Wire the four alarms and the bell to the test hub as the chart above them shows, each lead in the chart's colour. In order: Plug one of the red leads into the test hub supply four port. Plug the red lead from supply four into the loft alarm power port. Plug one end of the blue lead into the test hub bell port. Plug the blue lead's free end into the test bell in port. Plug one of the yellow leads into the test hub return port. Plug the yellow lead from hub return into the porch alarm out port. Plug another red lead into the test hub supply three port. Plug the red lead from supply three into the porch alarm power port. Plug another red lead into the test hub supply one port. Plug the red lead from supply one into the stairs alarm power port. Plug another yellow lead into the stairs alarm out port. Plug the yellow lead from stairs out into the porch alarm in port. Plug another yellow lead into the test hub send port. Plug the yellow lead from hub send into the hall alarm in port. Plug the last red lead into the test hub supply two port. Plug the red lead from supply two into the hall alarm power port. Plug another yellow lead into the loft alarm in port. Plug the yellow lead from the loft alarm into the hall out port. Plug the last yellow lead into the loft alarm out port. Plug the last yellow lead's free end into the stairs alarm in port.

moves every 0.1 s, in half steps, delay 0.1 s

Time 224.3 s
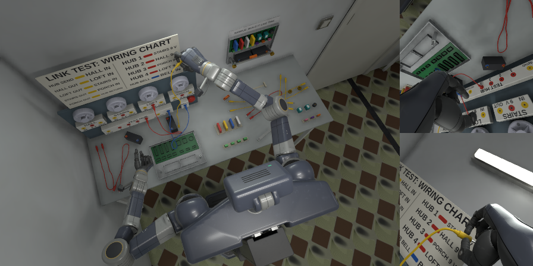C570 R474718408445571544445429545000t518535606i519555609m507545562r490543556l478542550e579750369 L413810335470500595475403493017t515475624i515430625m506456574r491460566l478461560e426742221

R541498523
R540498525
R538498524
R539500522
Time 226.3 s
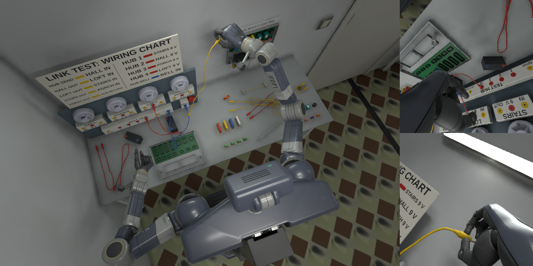C570 R514718437445571544445429544000t518535606i519555609m507545562r490543556l478542550e599756369 L414810336470500595475403493017t515475624i515430625m506456574r491460566l478461560e426742221

R518518509
R509526503
R504530501
R503534499
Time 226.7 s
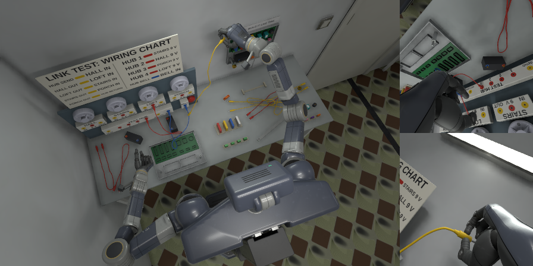C570 R517722439445571545445429544000t518535606i519555609m507545562r490543556l478542550e601759368 L414810335470500595475403493017t515475624i515430625m506456574r491460566l478461560e426742221

R501534498
R503534499
R503534499
R503534499
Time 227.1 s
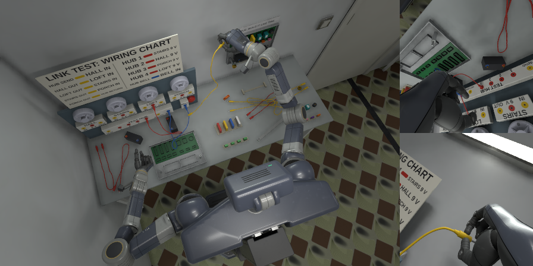C570 R517731439445571545445429544000t518535606i519555609m507545562r490543556l478542550e602767367 L414810336470500595475403493017t515475624i515430625m506456574r491460566l478461560e426742221

R503534499
R503532499e506522494
R501528498i503486489e506516496
R501520498
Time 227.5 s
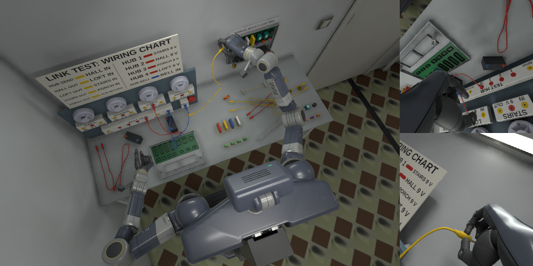C570 R517738439445571545445429544000t518535606i519555608m507545562r490543556l478542550e603772366 L414810336470500595475403493017t515475624i515430625m506456574r491460566l478461560e426742221

R503514499
hold
hold
hold
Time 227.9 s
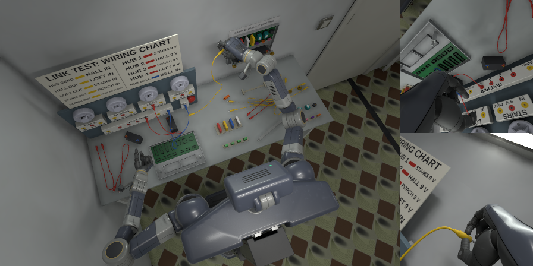C570 R517741439445571545445429544000t518535606i519555608m507545562r490543556l478542550e604773366 L414810336470500595475403493017t515475624i515430625m506456574r491460566l478461560e426742221

hold
R494496494
R481492487
R463486478
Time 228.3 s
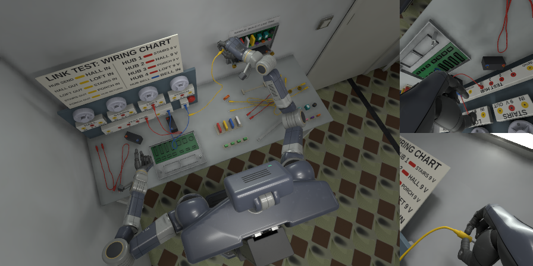C570 R516741439445571545445429544000t518534606i519555608m507545562r490543556l478542550e603773366 L414810336470500595475403493017t515475624i515430625m506456574r491460566l478461560e426742221

R449480471
R442476466
R439476463
R440476466e468474507
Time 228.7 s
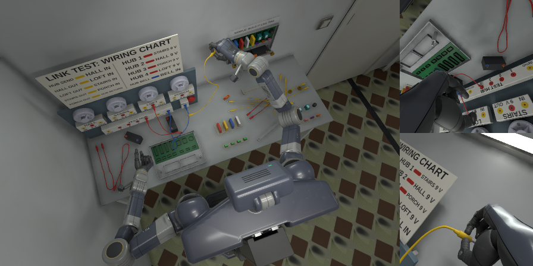C570 R506737434445571544445429544000t518534606i519555608m507545562r490543556l478542550e598770367 L414810336470500595475403493017t515475624i515430625m506456574r491460566l478461560e426742221

R444474467
R456470474
R469466480
R485460488
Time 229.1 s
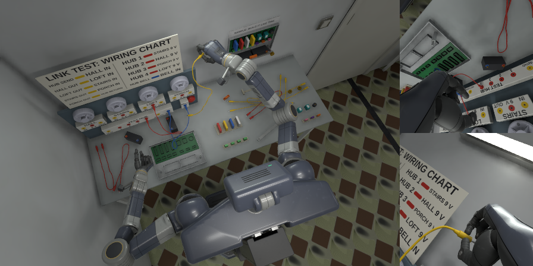C570 R492731427445571544445430544000t518535606i519555608m507545562r490543556l478542550e589763369 L413810335470500595475403493017t515475624i515430625m506456574r491460566l478461560e426742220

R496456492
R501454496
R502454494
R502454494
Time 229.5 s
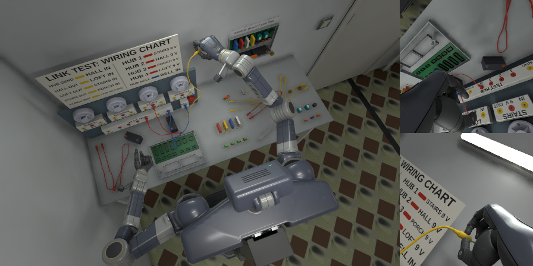C570 R490722426445571544445429544000t518534606i519555608m507545562r490543556l478542550e586758369 L413810335470500595475403493017t515475624i515430625m506456574r491460566l478461560e426742220

R501456496
R501456496e492464497
R505458498
R516468502
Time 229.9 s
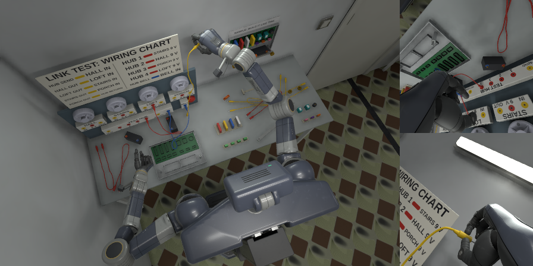C570 R490712425445571544445429544000t518534606i519555608m507545562r490543556l478542550e584748369 L413810335470500595475403493017t515475624i515430625m506456574r491460566l478461560e426742221

R525480507
R534490512
R538496514
R540500514
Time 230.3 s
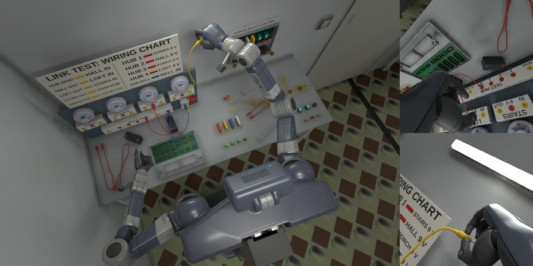C570 R495708427445571545445429544000t518534606i519555608m507545562r490543556l478542550e586747369 L413810335470500595475403493017t515475624i515430625m506456574r491460566l478461560e426742221

R540498512
R540498512
R540500512
R540500514
